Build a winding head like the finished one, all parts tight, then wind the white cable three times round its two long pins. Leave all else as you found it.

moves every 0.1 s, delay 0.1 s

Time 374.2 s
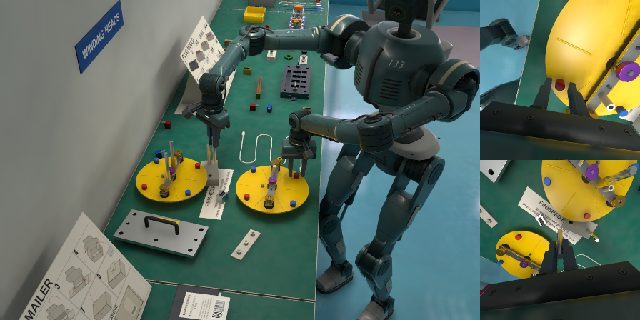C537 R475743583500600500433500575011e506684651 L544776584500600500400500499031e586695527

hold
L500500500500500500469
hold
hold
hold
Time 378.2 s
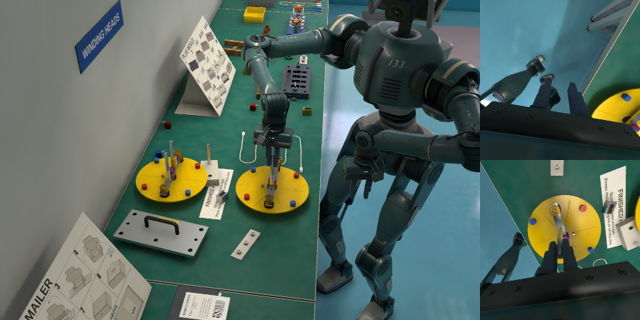C537 R521747561500600500403500524011e509685634 L586761541500600500400500501031e638682492

R501510505500500501500
R500508501
R499506499
R499506498
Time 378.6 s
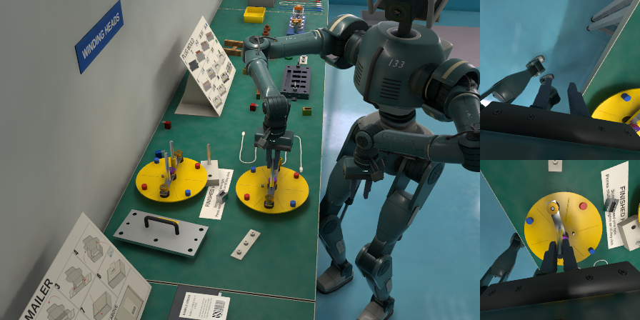C537 R521751562499600500403499524011e509687635 L586761541500600500400500501031e638682492

R499505499
R500505500
hold
hold
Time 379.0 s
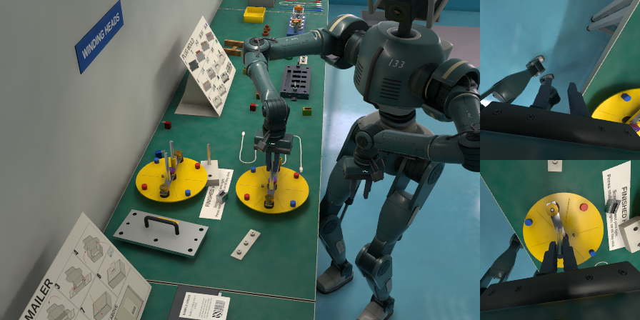C537 R521753562499600500403499524011e509688635 L586761541500600500400500501031e638682492

hold
R500501500
R500502500500504500500
R500502500500524500500
R500502500500545500500
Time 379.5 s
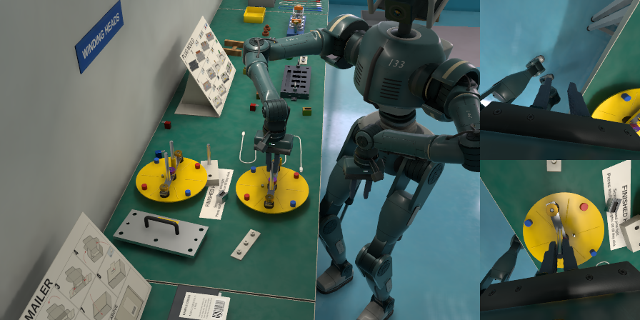C537 R521753562499600500407499537011e509688635 L586761541500600500400500501031e638682492

R500502500500557500500
R500502500500560500500e500499499
R500501500500560499500
R500501499500560499500
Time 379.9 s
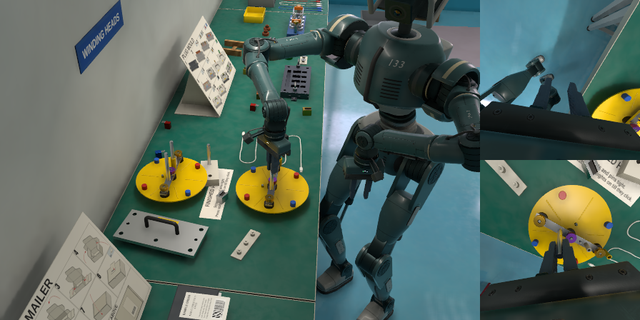C537 R521753562499600500464500593011e509688635 L586761541500600500400500501031e638682492

R500501499500559499500
R500501499500559499500
R499501499500559499500
R499501500500559499500
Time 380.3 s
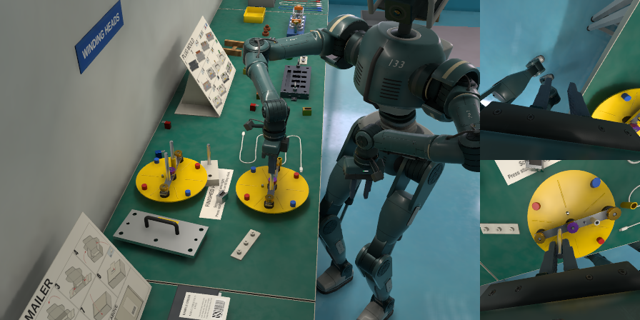C537 R521753562500600500537500593011e509688635 L586761541500600500400500501031e638682492

R499501500500560499500e499498501
R499501500500560500500
R499501500499560500500
R499501500499559500500
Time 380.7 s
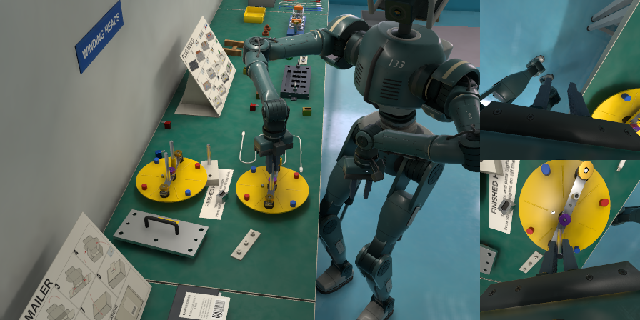C537 R521753562500600500594500534011e509687635 L586761541500600500400500501031e638682492

R499501500500559500500
R499501500500559500500
R499501500499560500500
R499501500499560500500
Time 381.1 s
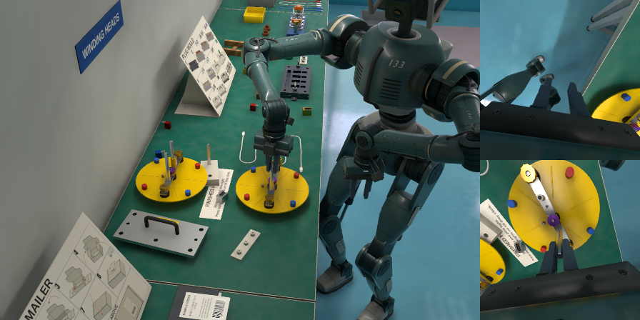C537 R521753562499600499587500451011e509688635 L586761541500600500400500501031e638682492

R499501500500559500500
R499501500500559500500e499498500
R499501500499560500500
R499501500500559500500
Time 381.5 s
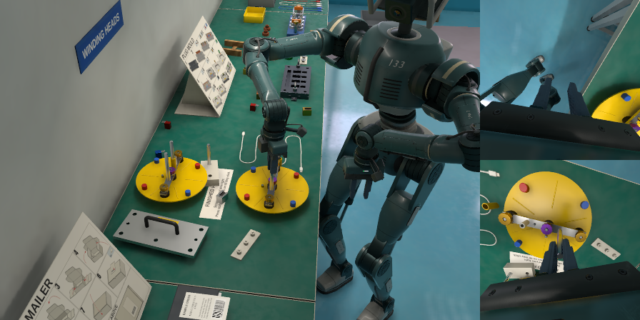C537 R521753562499600500510500401011e509687635 L586761541500600500400500501031e638682492

R499501500500559500500
R500501500500560500500
R500501500500560500500
R500501500500555500510
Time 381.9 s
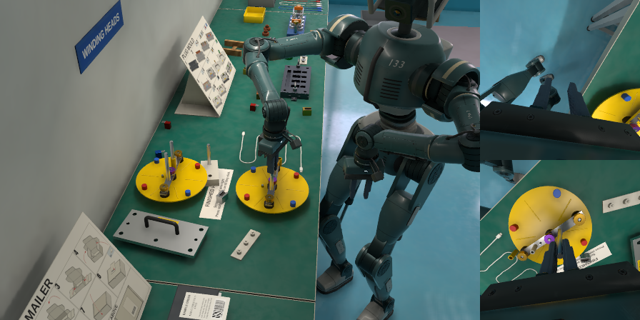C537 R521753562499600500432499427011e509688635 L586761541500600500400500501031e638682492

R500501500500536500509
R500501500500514500500
hold
hold
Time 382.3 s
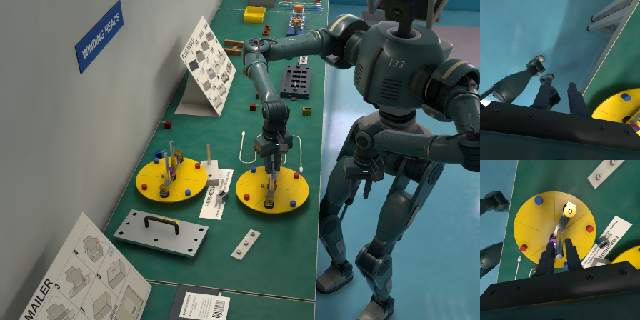C537 R521754562499600500412499452020e509688635 L586761541500600500400500501031e638682492

hold
R500500500500476500500
R500500500500451500500e499497501
R500500500500440500500
R500500500500439500500
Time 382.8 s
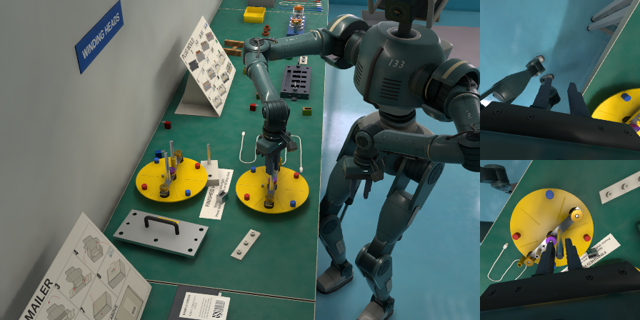C537 R521754562499600500442499419020e509688635 L586761541500600500400500501031e638682492

R500500500499439500500
R499500500499438500500
R500500499500439500500
R500500499500440500500
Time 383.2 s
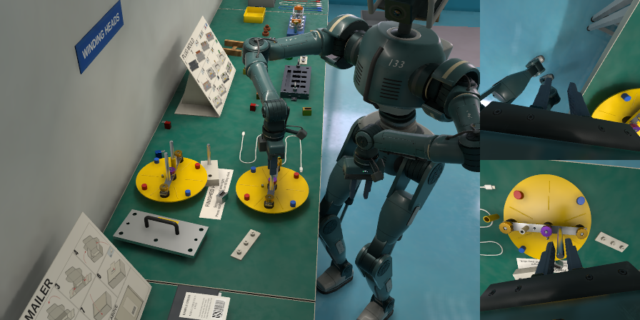C537 R520754562499600499536500407020e509688635 L586761541500600500400500501031e638682492

R500500500500439500500e499498499
R500500500500438501500
R500500500500438501500
R500500499500439500500
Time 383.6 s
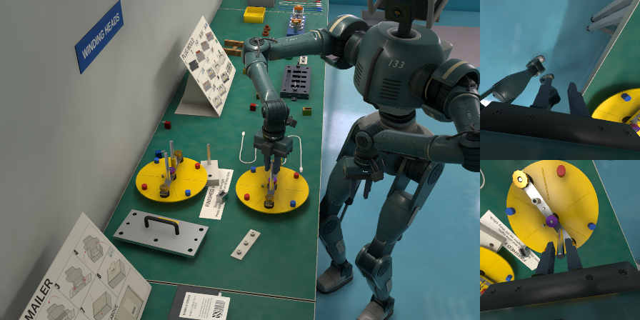C537 R521754562499600499591501458020e509688635 L586761541500600500400500501031e638682492

R500500500500439500500
R500500500500439500500
R500501500500438500500e499498500
R500501500500439500500
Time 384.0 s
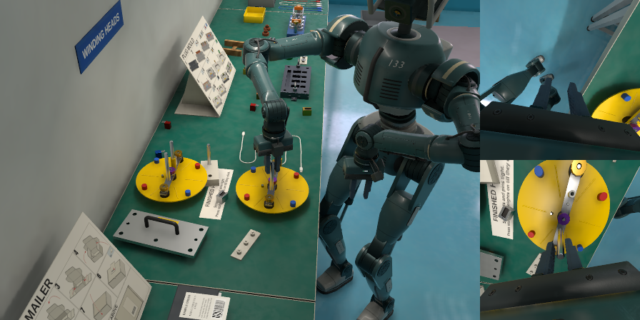C537 R521754562500600500585500553020e509688635 L586761541500600500400500501031e638682492

R500500500500439500500
R500500500500439500500
R500500500500439500500
R500500500500438501500
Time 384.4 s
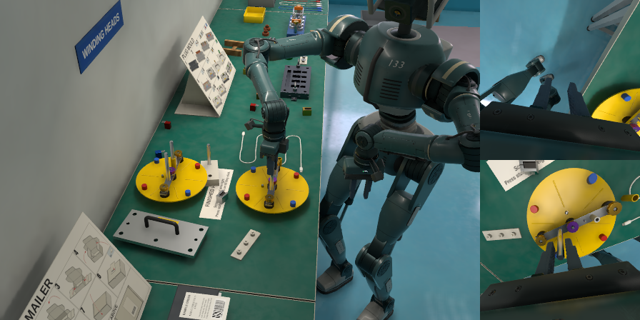C537 R521754562500600500514500599020e509688635 L586761541500600500400500501031e638682492

R500500500500439501500
R500500500500438500500e499497500
R500500500500439500500
R500500500500443500480
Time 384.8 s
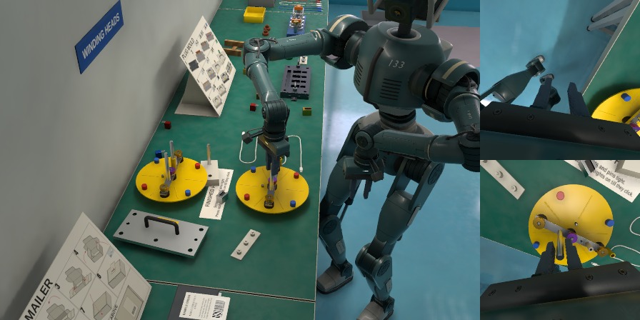C537 R521754562499600500433500574020e509688635 L586761541500600500400500501031e638682492

R500500500500463500500
R500500500500485500500
hold
R500500500500504500500
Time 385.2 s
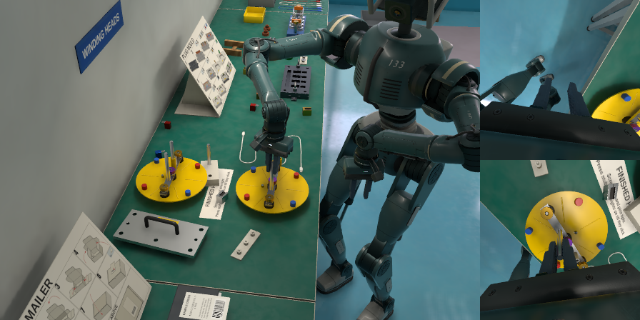C537 R521754562499600500412500548011e509688635 L586761541500600500400500501031e638682492

R500500500500525500500
R500500500500547500500
R500500500500558500500
R500500500500561500500
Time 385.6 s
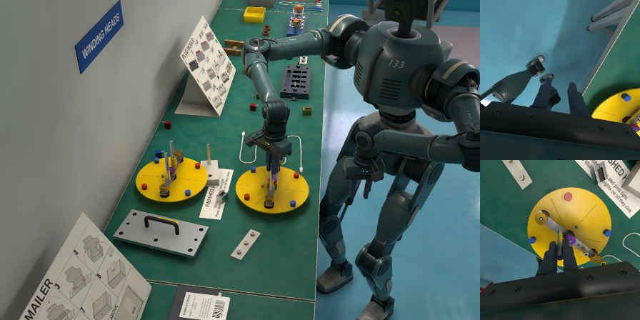C537 R521754562499600500442500581011e509688635 L586761541500600500400500501031e638682492

R500500500500561500500
R500500500500562500500
R500500500500561500500e499497500
R500500500499561500500
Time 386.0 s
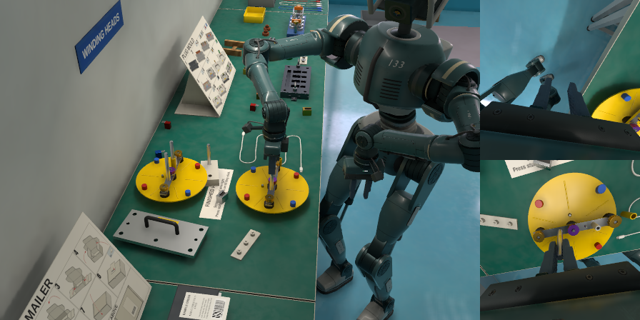C537 R521754562499600500536500593011e509688635 L586761541500600500400500501031e638682492

R500500500500561500500
R500500499500561500500
R500500499499561500500
R500500499499561500500
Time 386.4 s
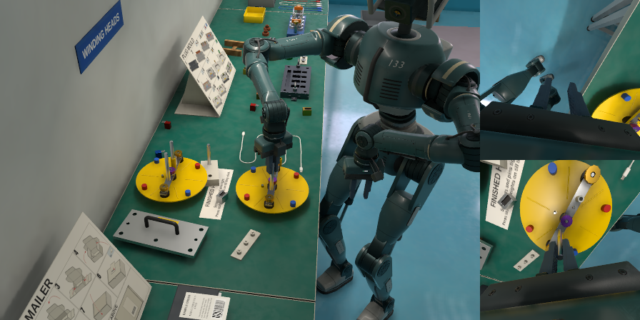C537 R521754562499600500594501533011e509688635 L586761541500600500400500501031e638682492

R500500499499562500500
R499500499499562500500
R499500499499562500500e499497500
R499500499500561500500
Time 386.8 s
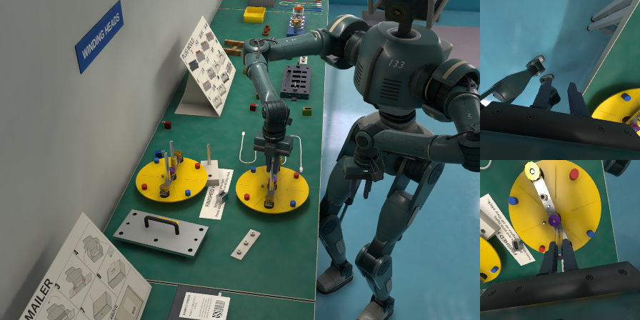C537 R521754562500600500585500448011e509688635 L586761541500600500400500501031e638682492

R499500499500561500500
R499499499499561500500
R499499499500561500500
R499499499500562500500
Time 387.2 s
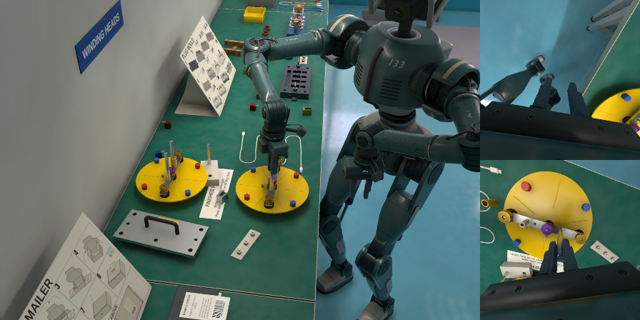C537 R521754562500600500515500401011e509688635 L586761541500600500400500501031e638682492

R499499500500562500500
R499499500500562500500
R499499500500561500500
R499499500500557500510
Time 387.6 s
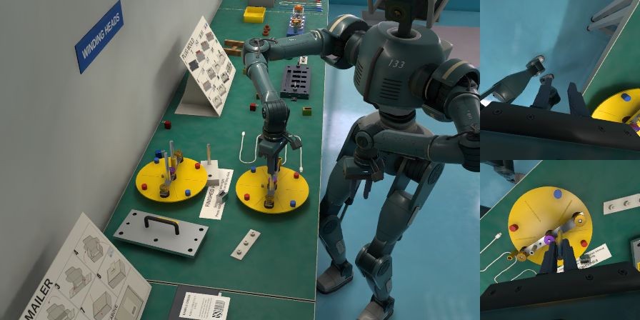C537 R521754562500600500441500419011e509688635 L586761541500600500400500501031e638682492

R499499500500537500509
R499499500500515500500
hold
R499499500500500500500
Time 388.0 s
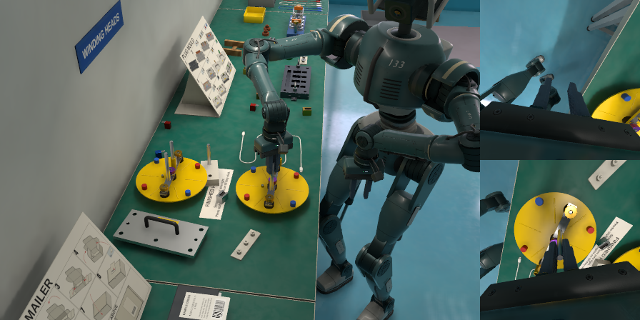C537 R521754562500600500412499452012e509688635 L586761541500600500400500501031e638682492

hold
hold
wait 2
R500501501500475500500
R500501500500451500500e499497500
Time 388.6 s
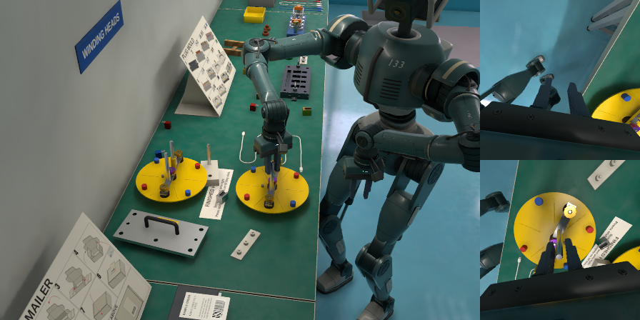C537 R521754562500600500414499450020e509688635 L586761541500600500400500501031e638682492

R500500500500439500500
R500499500500439501500
R500500500500438501500
R500500500500439500500
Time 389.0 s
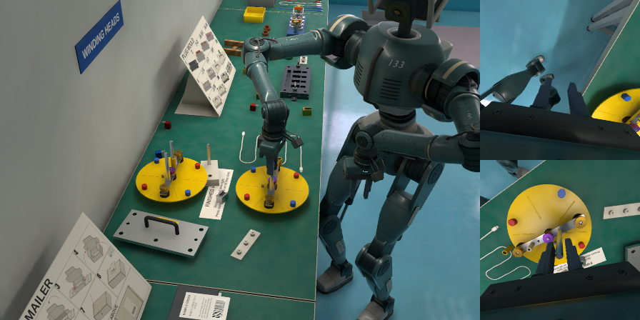C537 R521754562499600500482500402020e509688635 L586761541500600500400500501031e638682492

R501500500500440500500
R501500500500439500500
R500501500500438500500
R500500500500438500500
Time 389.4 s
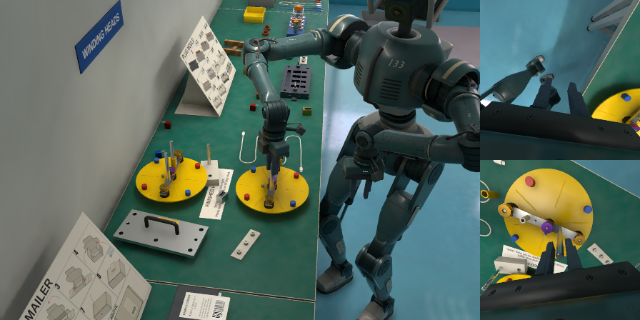C537 R521754562499600500555500416020e509688635 L586761541500600500400500501031e638682492

R500500500500438500500e499497500
R500500500500439500500
R500500500500439500500
R500500500500439500500
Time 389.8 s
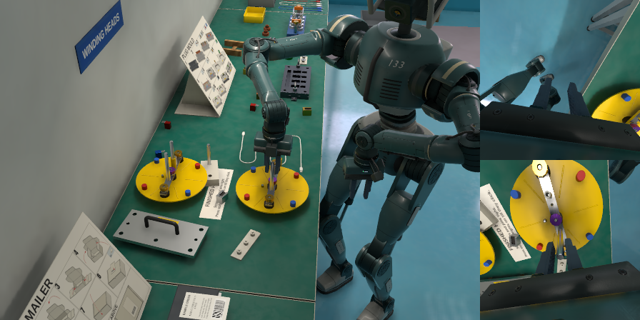C537 R521754562499600500599501489020e509688635 L586761541500600500400500501031e638682492

R500500500500438500500
R500500500500438500500
R500500500500439500500
R500501500500439500500e499497500
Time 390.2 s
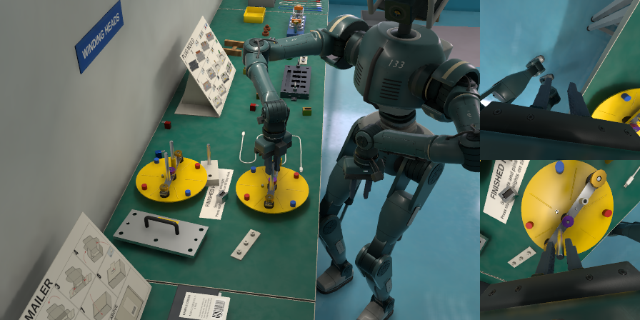C537 R521754562499600500564501577020e509688635 L586761541500600500400500501031e638682492

R500501500500438500500
R500500500500438500500
R500500500500439500500
R500500500500440500500
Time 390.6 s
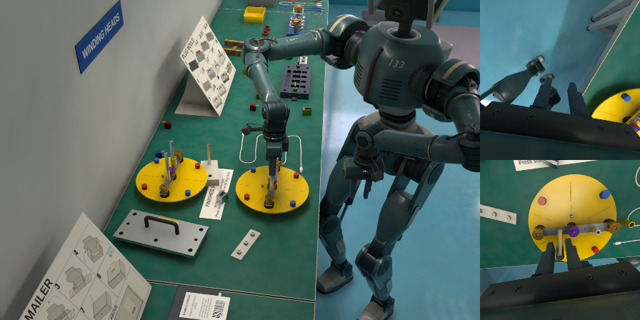C537 R521754562499600500481500598020e509688635 L586761541500600500400500501031e638682492

R500500500500439500500
R500500500500443500480
R500500500500463500500
R500500500500485500500
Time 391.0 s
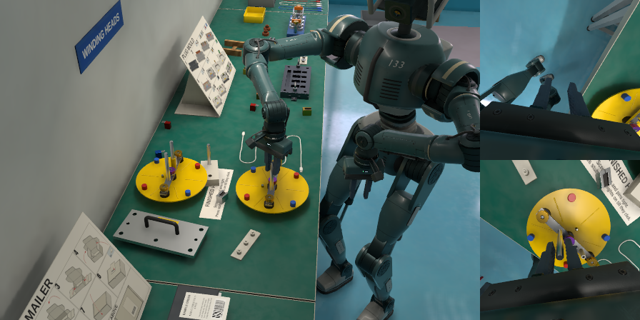C537 R521754562499600500419500559017e509688635 L586761541500600500400500501031e638682492

hold
R499500500500504500500
R499500500500525500500
R500500500500547500500e499496500
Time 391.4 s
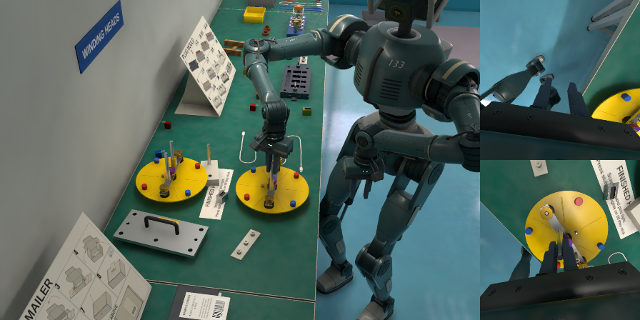C537 R521754562500600500413500550011e509689635 L586761541500600500400500501031e638682492

R500500500500559500500
R500500500500562500500
R500500500500561500500
R500500500500561500500
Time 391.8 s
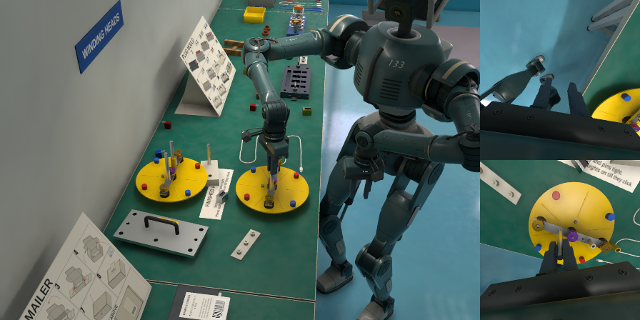C537 R521754562499600500482500598011e509688635 L586761541500600500400500501031e638682492

R500500500500562500500
R500500500500562500500
R500500500500560500500
R500500500500561500500
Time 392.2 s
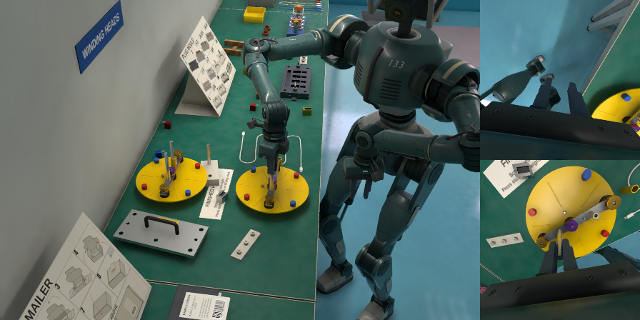C537 R521754562499600500555500584011e509688635 L586761541500600500400500501031e638682492

R500500500500562500500
R500500500500562500500
R499500500500561500500e500498499
R499500500500560500500
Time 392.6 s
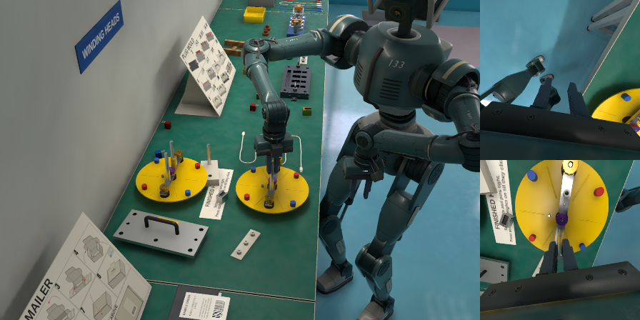C537 R521754562499600500600501500011e509688635 L586761541500600500400500501031e638682492

R499499499500561500500
R499499499500561500500
R499499500499562500500
R499499500500562500500
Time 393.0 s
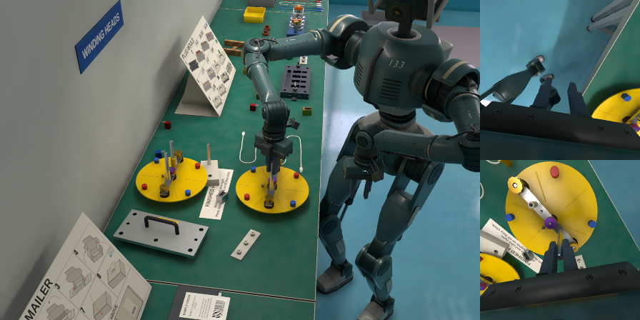C537 R521754562499600500572500431011e509688635 L586761541500600500400500501031e638682492

R499499499500561500500
R499499500500561500500
R499499500500561500500e499496500
R499499500500562500500
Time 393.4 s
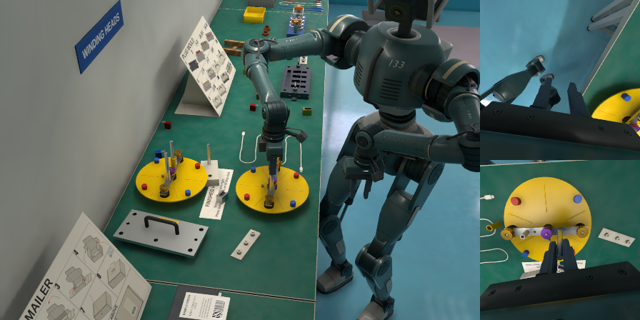C537 R521754562500600500482500402011e509688635 L586761541500600500400500501031e638682492

R499499500500562500500
R499499500500557500510
R499499500500536500509
R500499500500515500500
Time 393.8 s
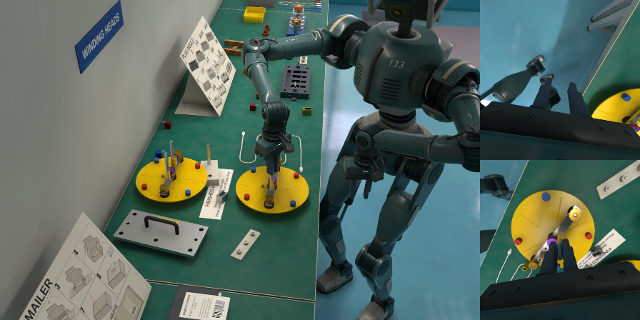C537 R521754562499600500415499447019e509688635 L586761541500600500400500501031e638682492

hold
hold
hold
R500501500500475500500
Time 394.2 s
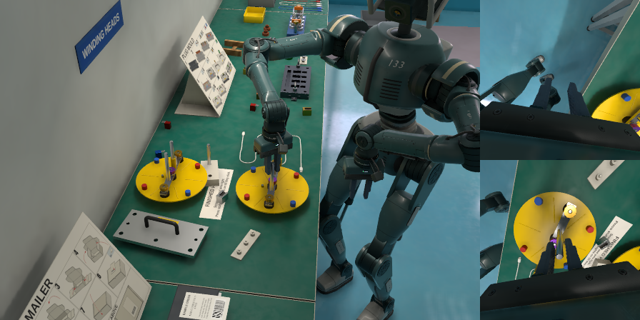C537 R521754562499600500412499452020e509688635 L586761541500600500400500501031e638682492

R500501500500451500500
R500500500500439500500
R500500500500439500500
R500500500500439500500
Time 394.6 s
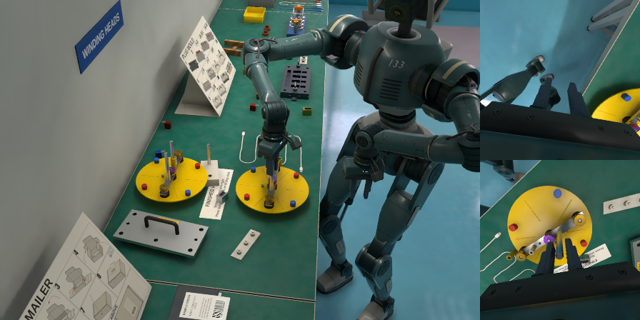C537 R521754562499600500470500404020e509688635 L586761541500600500400500501031e638682492

R500500500500439500500e499497500
R500500500500439500500
R500500500500439500500
R500500500500439500500
